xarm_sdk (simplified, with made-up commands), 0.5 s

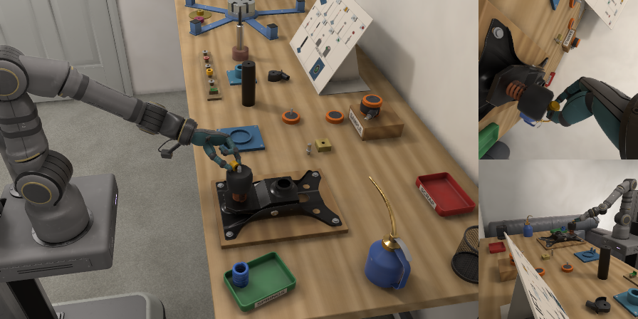R 493 -32 149, 47 -78 -42, 86 52 0, 6, tips 13 26 104, 13 53 105, 6 37 54. Base. Camera 392 -816 817, 11 76 -64, 99 -15 -1
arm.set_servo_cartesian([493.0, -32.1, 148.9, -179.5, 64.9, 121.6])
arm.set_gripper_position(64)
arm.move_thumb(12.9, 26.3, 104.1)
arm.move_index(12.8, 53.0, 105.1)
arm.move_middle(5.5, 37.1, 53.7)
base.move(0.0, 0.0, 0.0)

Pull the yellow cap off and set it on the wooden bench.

arm.set_servo_cartesian([492.6, -31.7, 172.6, -179.5, 64.9, 121.6])
arm.set_gripper_position(0)
arm.move_thumb(14.5, 37.5, 101.0)
arm.move_index(15.0, 42.2, 102.0)
arm.move_middle(5.5, 37.5, 53.4)
base.move(-0.1, -0.1, 0.0)
